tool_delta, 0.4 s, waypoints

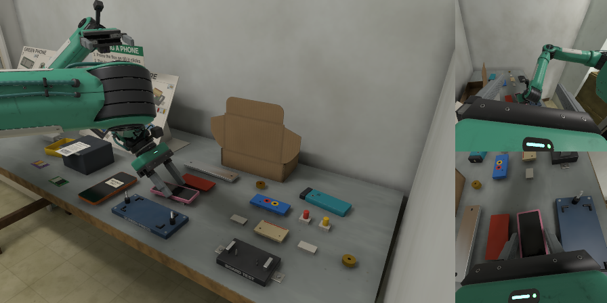R -144 483 760, 60 75 -29, -43 -1 -90, 55. L -344 137 999, 56 8 -82, -83 2 -56, 110. Camera 517, 0 44 90, 100 -1 0

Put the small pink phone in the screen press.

R514570477494500507490 L500500500500500500500
